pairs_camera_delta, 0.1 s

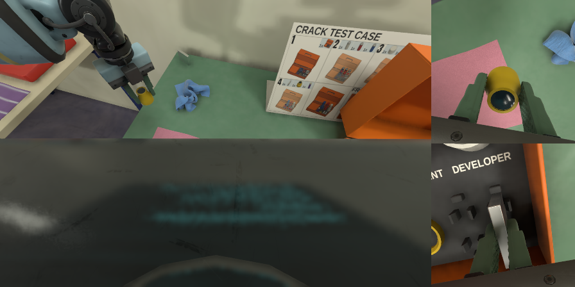R 802 257 405, 1 39 92, 96 27 -13, 11. L -214 -145 429, -1 41 91, 76 -59 27, 39. Base. Head 0 66. Camera 523, 0 -41 -91

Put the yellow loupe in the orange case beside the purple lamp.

R: position x=+0 y=+1 z=+3 grip=-4 | L: position x=+0 y=+0 z=+0 grip=-6 | base forward=+0 left=+0 turn_left=+0.0 | head pan=+0.1 tilt=-0.2
